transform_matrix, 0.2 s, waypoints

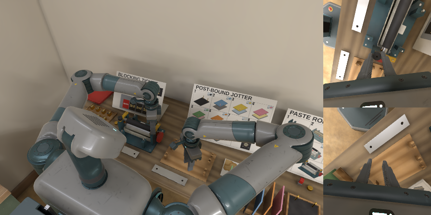R 434 -139 84, 0 0 -100, 71 71 0, 34. L 523 98 122, 0 0 -100, 88 48 0, 27. Base. Camera -123 -306 992, 64 35 -68, 46 -89 -2
right matrix: -0.708 0.706 0.000 0.434 0.706 0.708 -0.001 -0.139 -0.001 0.000 -1.000 0.084; gripper: 0.034
left matrix: -0.481 0.877 0.000 0.523 0.877 0.481 0.001 0.098 0.000 0.000 -1.000 0.122; gripper: 0.027
base: 0.000 0.000 0.000

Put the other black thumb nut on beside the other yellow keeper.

right matrix: -0.708 0.706 0.001 0.434 0.706 0.708 -0.002 -0.139 -0.002 -0.001 -1.000 0.085
left matrix: -0.371 0.928 -0.006 0.522 0.928 0.371 0.007 0.100 0.009 -0.002 -1.000 0.121; gripper: 0.017
